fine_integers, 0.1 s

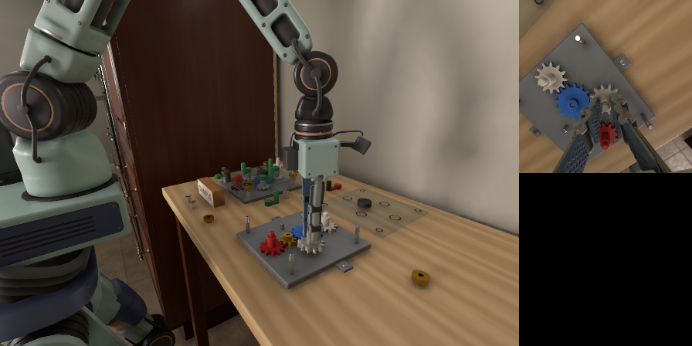R 388 -263 60, 0 -1 -100, -46 -89 0, 16. Base. Camera 61 -583 332, 52 79 -32, 82 -56 -4
38812,-26266,5971,30464,-7481,70,1645,0,0,0

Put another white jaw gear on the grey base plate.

38814,-26267,5475,30465,-7483,78,904,-11,-17,0
